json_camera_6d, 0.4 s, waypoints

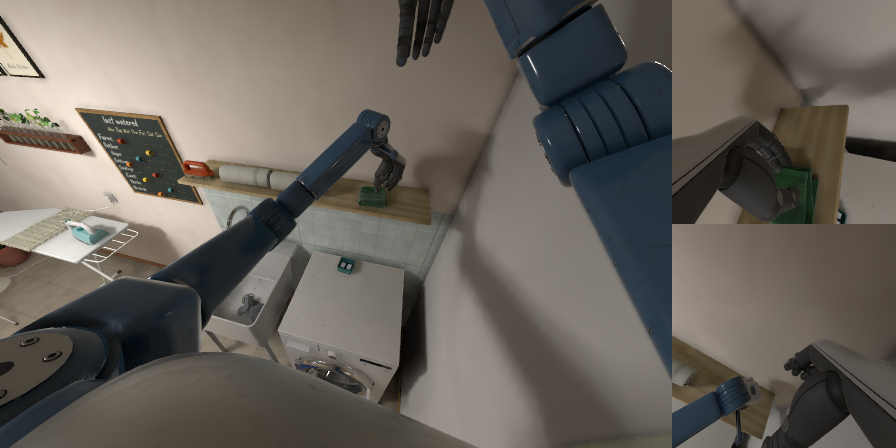R 168 -405 533, 0 75 66, 34 -62 70, 136, tips 21 -16 175, 30 148 177, 6 149 178, -18 150 173, -40 147 146. L 192 -149 908, -15 72 68, -83 28 -48, 36, tips 21 -38 177, 30 -95 178, 6 -95 178, -18 -96 172, -39 -99 155. Camera 1149, 0 -75 -67
{"right": {"position": [0.168, -0.405, 0.533], "rotation": [-0.940, -0.224, 0.257, 0.342, -0.625, 0.702], "gripper": 0.136, "thumb": [0.021, -0.016, 0.175], "index": [0.030, 0.148, 0.177], "middle": [0.006, 0.149, 0.178], "ring": [-0.018, 0.150, 0.173], "little": [-0.040, 0.147, 0.146]}, "left": {"position": [0.192, -0.149, 0.908], "rotation": [0.533, 0.636, -0.558, -0.833, 0.277, -0.479], "gripper": 0.036, "thumb": [0.021, -0.038, 0.177], "index": [0.030, -0.095, 0.178], "middle": [0.006, -0.095, 0.178], "ring": [-0.018, -0.096, 0.172], "little": [-0.039, -0.099, 0.155]}}

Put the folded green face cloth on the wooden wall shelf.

{"right": {"position": [0.167, -0.405, 0.532], "rotation": [-0.940, -0.225, 0.256, 0.341, -0.626, 0.701], "gripper": 0.136, "thumb": [0.021, -0.015, 0.175], "index": [0.030, 0.148, 0.177], "middle": [0.006, 0.149, 0.178], "ring": [-0.018, 0.150, 0.173], "little": [-0.040, 0.147, 0.146]}, "left": {"position": [0.188, -0.147, 0.907], "rotation": [0.753, 0.510, -0.417, -0.654, 0.504, -0.565], "gripper": 0.036, "thumb": [0.021, -0.038, 0.177], "index": [0.030, -0.094, 0.178], "middle": [0.006, -0.094, 0.178], "ring": [-0.018, -0.095, 0.172], "little": [-0.039, -0.098, 0.155]}}
